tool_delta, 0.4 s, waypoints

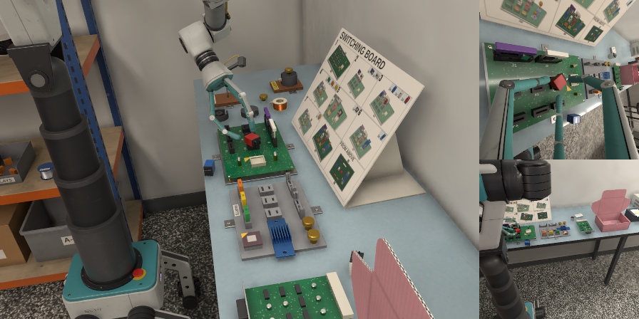R -32 567 1042, 43 71 -56, -47 -35 -81, 45, tips 0 -29 199, 25 14 199, -25 14 200. Base. Camera 616, -5 53 84, 100 9 0

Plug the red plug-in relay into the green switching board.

R501500516501502498499t500501501i499499500m501499500 B500500500
